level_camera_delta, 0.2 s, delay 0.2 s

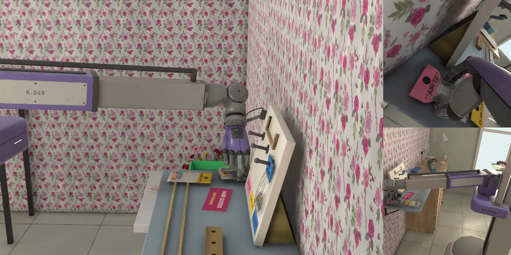R 140 538 1346, 0 100 1, 1 1 -100, 42, tips 15 16 121, 23 71 122, 7 74 122, -8 29 72, -17 31 63. Base. Camera 552, 0 28 96, 100 0 0

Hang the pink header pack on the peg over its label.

R499493499499500499490t500506499i500495500m500496500r500499495l501500497 B500500500
